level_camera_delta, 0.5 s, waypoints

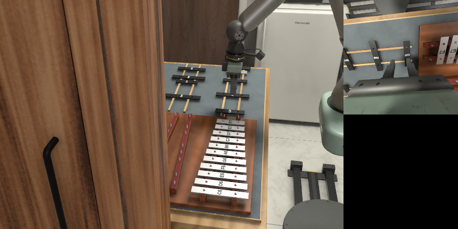R 207 749 1357, 0 100 0, -21 0 -98, 32. Base. Camera 1714, -2 53 85, 100 3 0

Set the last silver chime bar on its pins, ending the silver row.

R536500695500500500500 B500500500
